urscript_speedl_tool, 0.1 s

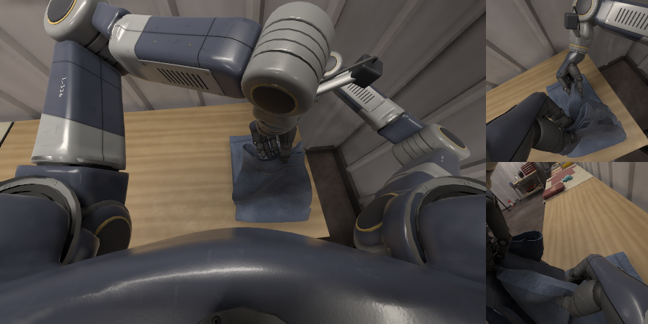R 119 438 253, -1 54 -84, -93 31 21, 6, tips 15 32 125, 22 53 126, 3 53 126, -13 48 122, -28 49 109. L 90 330 167, 25 89 -37, 13 -41 -90, 4, tips 15 -34 126, 21 -52 126, 4 -53 127, -13 -48 122, -28 -49 110. Base. Head 0 66. Camera 1524, 0 91 41, 100 0 0

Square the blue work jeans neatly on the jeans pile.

speedl(in_tool([-0.003, -0.040, -0.025, -0.22, 0.01, 0.41]), a=5) # right
rq_move(255) # right
set_thumb([0.000, 0.000, 0.000]) # right
set_index([0.000, 0.000, 0.000]) # right
set_middle([0.000, 0.000, 0.000]) # right
set_ring([0.000, 0.000, 0.000]) # right
set_little([0.000, 0.000, 0.000]) # right
speedl(in_tool([-0.008, 0.000, 0.004, -0.01, 0.06, 0.03]), a=5) # left
rq_move(255) # left
set_thumb([0.000, 0.000, 0.000]) # left
set_index([0.000, 0.000, 0.000]) # left
set_middle([0.000, 0.000, 0.000]) # left
set_ring([0.000, 0.000, 0.000]) # left
set_little([0.000, 0.000, 0.000]) # left
set_base([0.000, 0.000, 0.00])
set_head([0.00, 0.00])
